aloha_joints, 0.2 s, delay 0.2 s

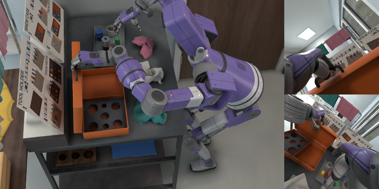R joints 160 55 -71 118 -85 105 -116, 441 -179 1089, 0 0 -100, 100 0 0, 96, tips 15 -12 123, 21 106 124, 4 106 125, -13 107 122. L joints 148 23 -93 94 29 -72 83, 709 14 1089, 71 0 -70, -70 0 -71, 0, tips 15 -42 123, 21 -51 125, 4 -49 124, -12 -57 121. Torso joints 248. Base. Camera 523 1233 2507, -6 -58 -81, -99 12 -2
[2.591, 0.409, -1.629, 1.642, 0.505, -1.251, 1.456, 0.00, 0.015, -0.042, 0.123, 0.021, -0.051, 0.125, 0.004, -0.049, 0.124, -0.012, -0.057, 0.121, 2.791, 0.951, -1.240, 2.061, -1.480, 1.830, -2.027, 1.00, 0.015, -0.012, 0.123, 0.021, 0.106, 0.124, 0.004, 0.106, 0.125, -0.013, 0.107, 0.122, 0.248, 0.000, 0.000, 0.000]

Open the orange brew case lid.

[2.550, 0.353, -1.651, 1.466, 0.432, -1.118, 1.451, 0.00, 0.017, -0.055, 0.118, 0.020, -0.041, 0.121, 0.004, -0.046, 0.123, -0.012, -0.057, 0.121, 2.790, 0.953, -1.240, 2.064, -1.480, 1.828, -2.026, 1.00, 0.015, -0.012, 0.123, 0.021, 0.106, 0.124, 0.004, 0.106, 0.125, -0.013, 0.107, 0.122, 0.249, 0.000, 0.000, 0.000]
